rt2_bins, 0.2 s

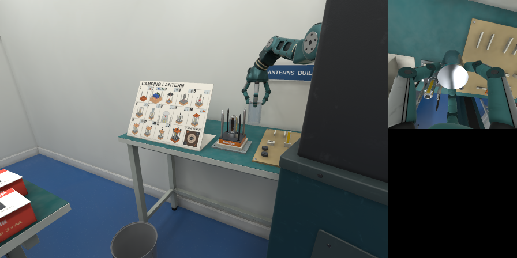R 405 447 168, 0 0 -100, -5 -100 0, 54, tips 0 -35 152, 31 18 152, -30 18 152. Base. Camera -408 41 370, 66 66 -35, 70 -72 -2

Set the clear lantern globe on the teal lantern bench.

0 128 128 96 128 128 128 187 128 128 128 128 128 128 128 128 128 128 128 128
